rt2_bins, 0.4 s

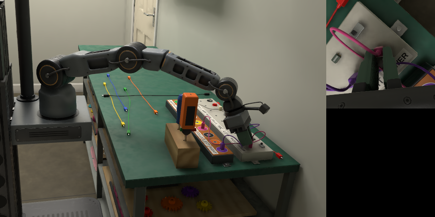R 661 -404 57, 38 -32 -87, -64 -77 0, 11. Base. Camera 42 -1372 576, 29 89 -36, 96 -28 8

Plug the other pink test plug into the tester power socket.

0 128 128 128 128 128 128 180 128 128 128
